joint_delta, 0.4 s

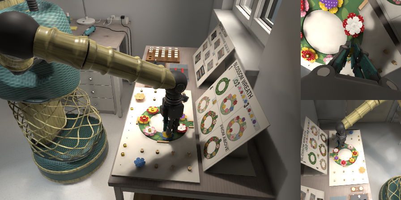R joints 129 37 33 93 -57 -62 -5, 804 -313 59, -1 0 -100, 60 -80 0, 12. Torso joints 444. Camera 856 -939 694, -17 77 -61, 98 22 0

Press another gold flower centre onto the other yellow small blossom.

R499500500500499502500496
